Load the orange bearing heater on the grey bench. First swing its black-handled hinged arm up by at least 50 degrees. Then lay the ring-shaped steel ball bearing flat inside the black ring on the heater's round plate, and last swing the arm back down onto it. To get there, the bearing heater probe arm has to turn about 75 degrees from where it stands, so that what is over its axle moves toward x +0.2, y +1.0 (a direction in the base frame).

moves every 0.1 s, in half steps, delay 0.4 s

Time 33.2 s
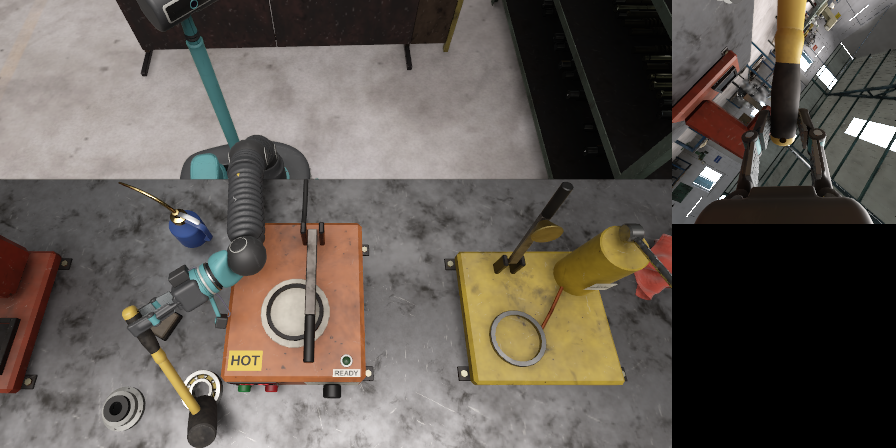C565 R402687289415509448531430436035e436723404

R511500535504516500500
R512498537504516500500
R513498536504514500500
R515496535504514500500
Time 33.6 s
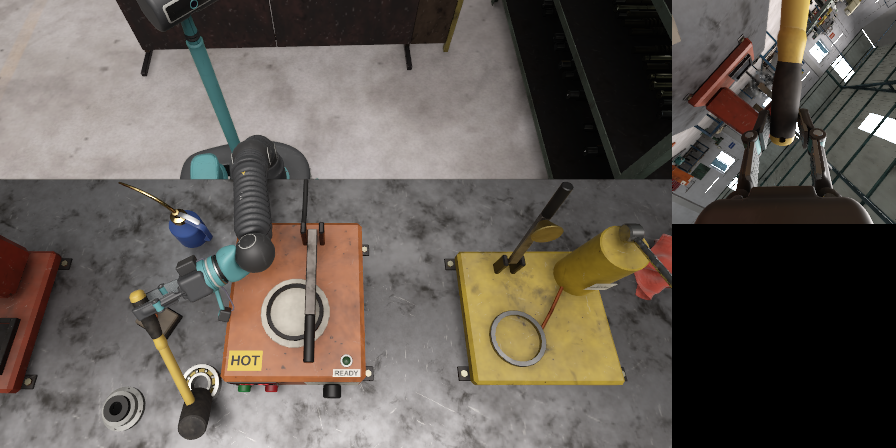C565 R403687296409512459522430432035e438723404

R514496529504510500500
R513500518503508501500
R507500512
hold
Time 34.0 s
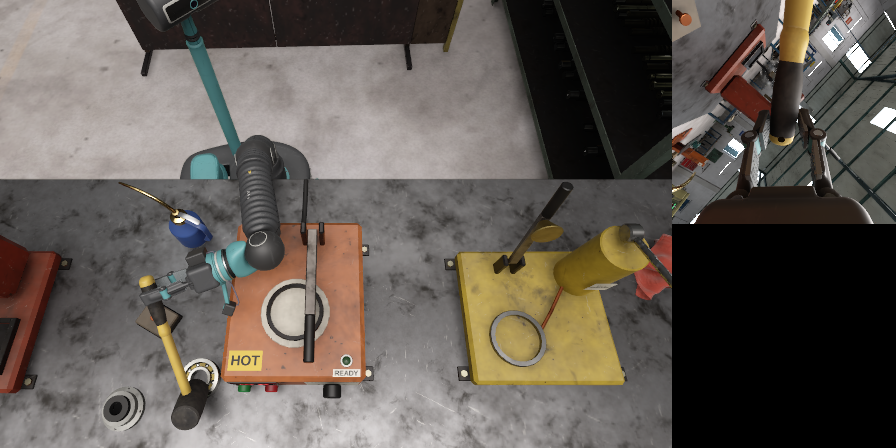C565 R406687303406512470514430430036e440723405

hold
hold
R495498498502496499500
R489494492499492498500
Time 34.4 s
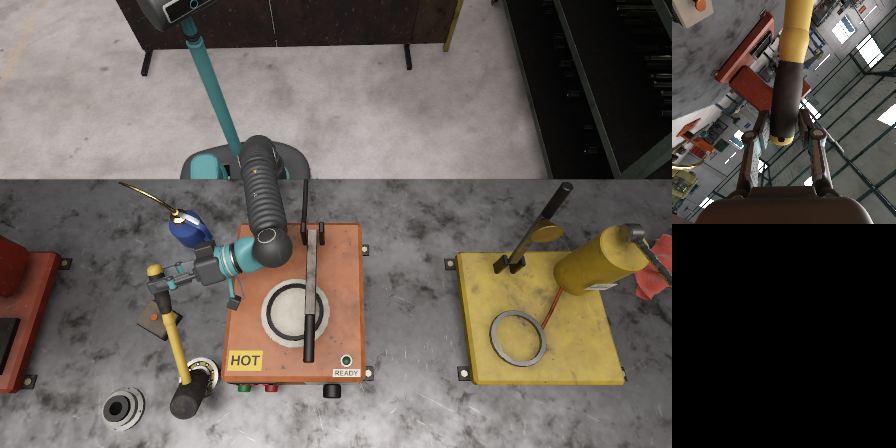C565 R409686308404512476509431428036e442724404

R480486486494486497500
R477480479489482497500
R475478475490482499500
R479478475493482499500
R484482472493484499500
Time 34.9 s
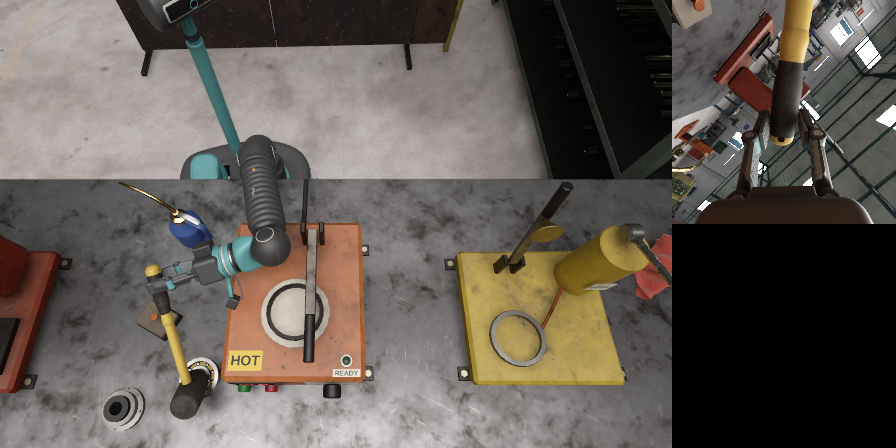C565 R407686307404513474511431428036e441723405

R490486469496486500500
R495492466496488500500
R500498468494490501500
R505500472494490501500
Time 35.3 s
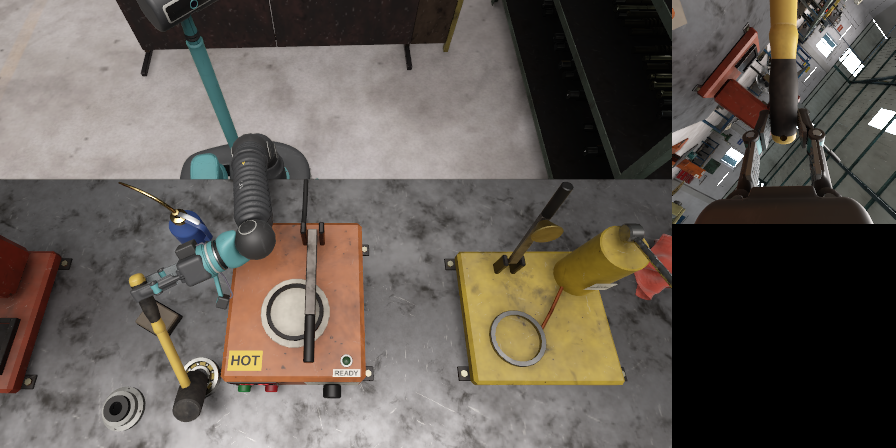C565 R402682302409513461518427434033e437720408

R508504477496492500500
R510506481497494502500
R512508484497496502500
R510506490499496503500
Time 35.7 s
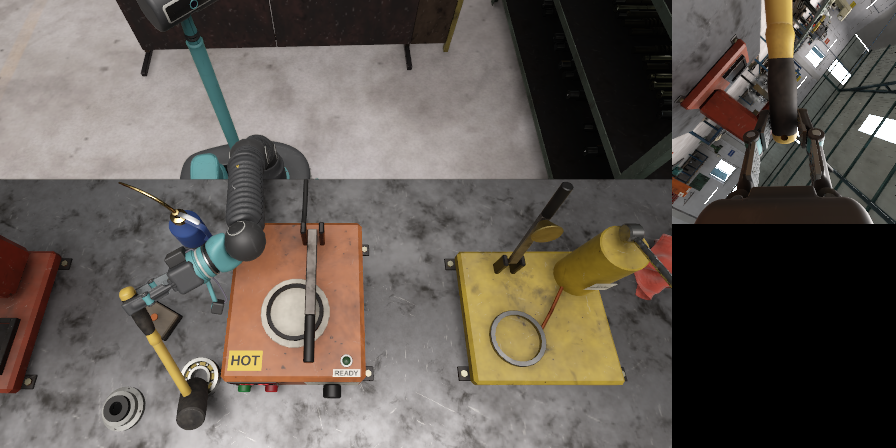C565 R401681295413512453525427436033e436722405

R508502498504498503500
R505500504507500505500
R502502508514502508500
R500500516517506509500
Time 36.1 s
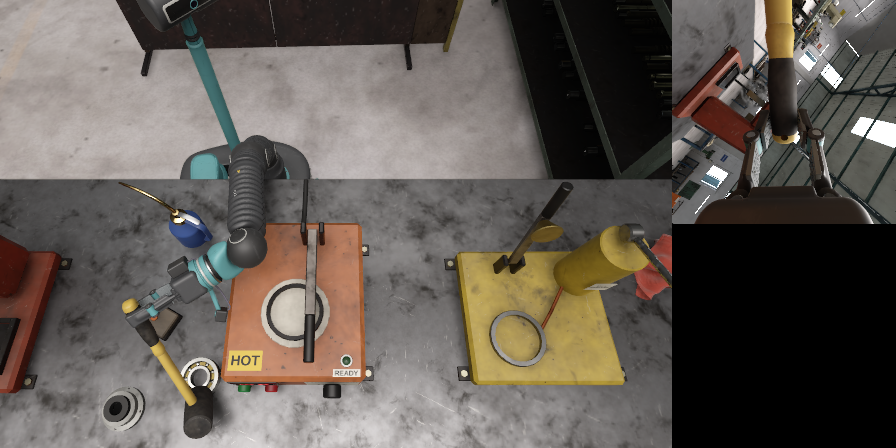C565 R403683290415511448530428437033e437723404

R499500523518510508500
R499498531518512508500
R496496534516512505500
R496494537514512504500
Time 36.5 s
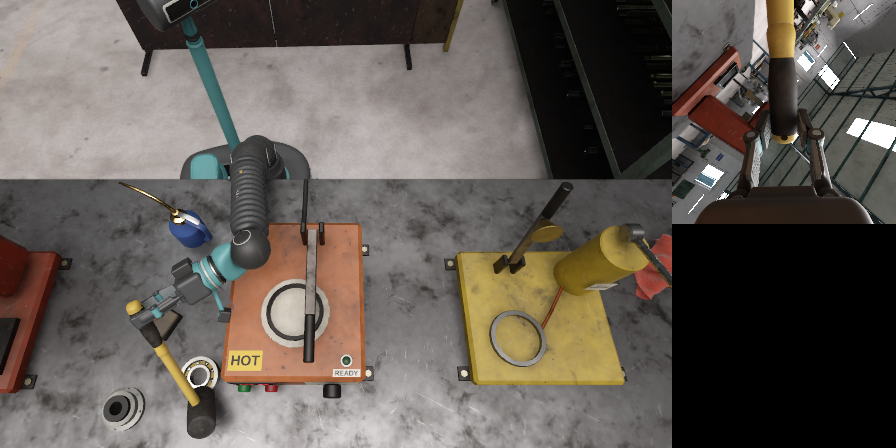C565 R404683291415510449531431435033e437723404

R495494540511514503500
R495496535507512501500
R496500525504508500500
R499500514504504500500
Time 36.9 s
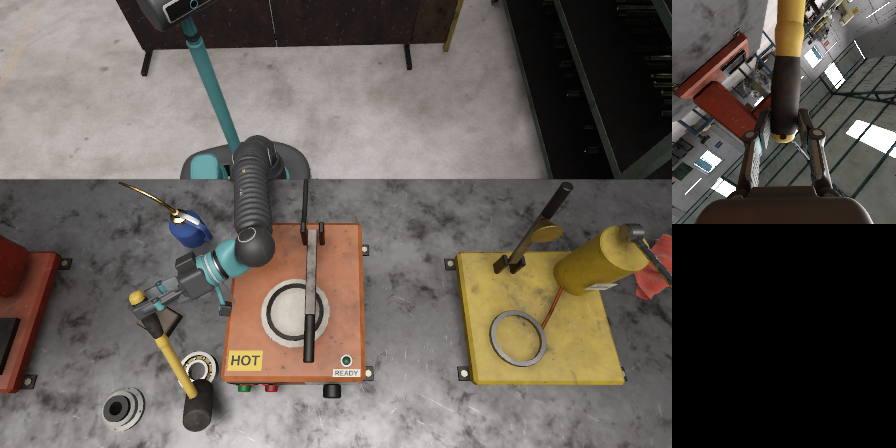C565 R404683296411511456528437427034e438723404

hold
hold
hold
R500498500497500499500
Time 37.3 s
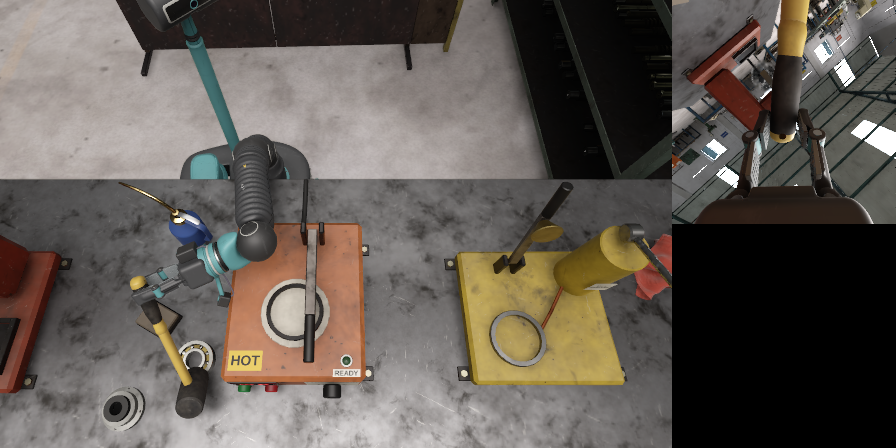C565 R404682302408512463523440424034e438722406

R503494496490500499500
R504482495477500497500
R503470498469498497500
R496452514473496497500
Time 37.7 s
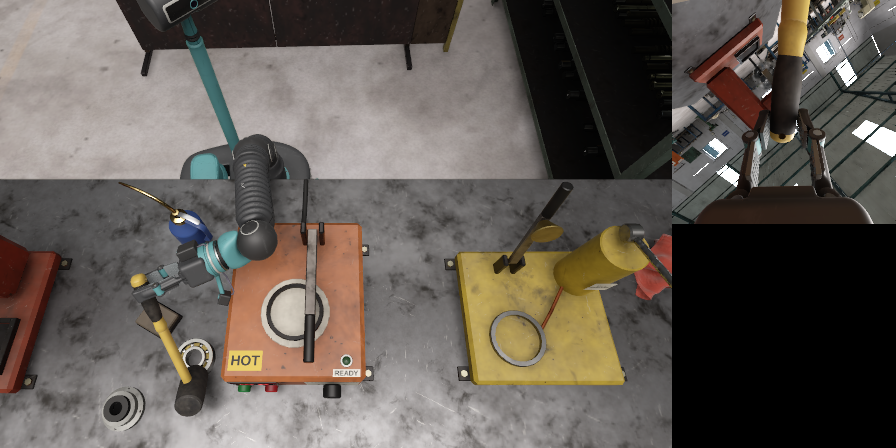C565 R404682303408513464522440423034e439722406

R490438531482492496500
R487430546493488499500
R487428558502488503500
R489430566506486506500
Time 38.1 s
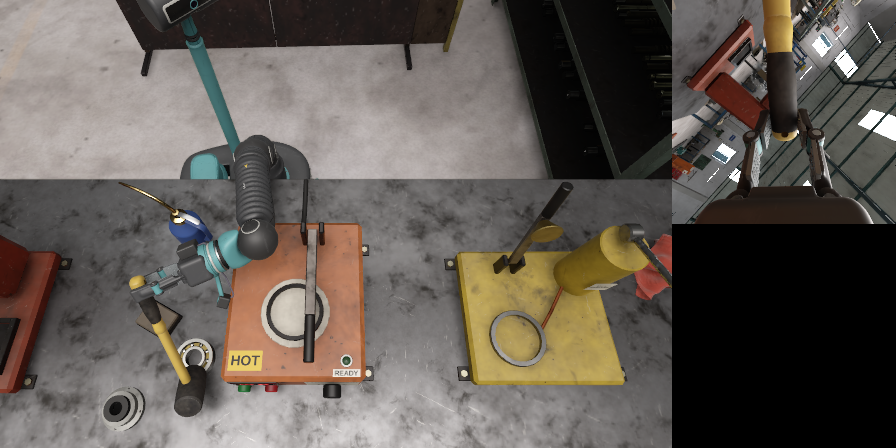C565 R404677303408509461522429433033e439722406

R493434568506484506500
R500434573505484504500
R511436572504484503500
R519436570502484503500
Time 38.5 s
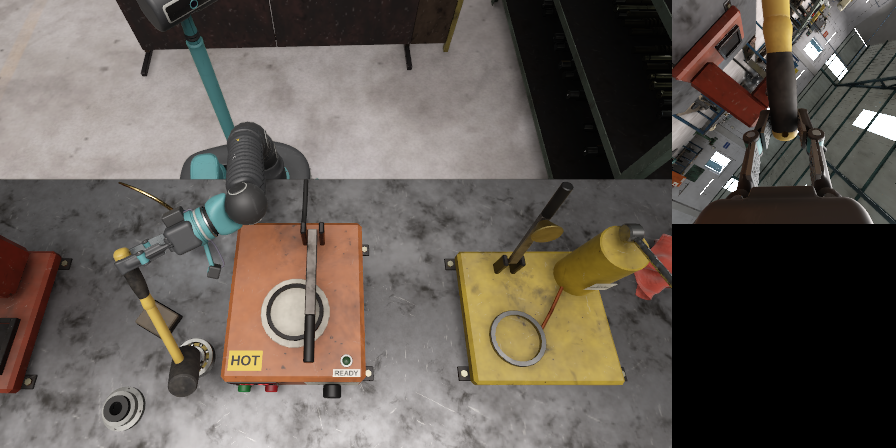C565 R401664312411508454528431433033e436716414

R523438570502482503500
R528440569501482502500
R530440570501482502500
R536444567501480502500
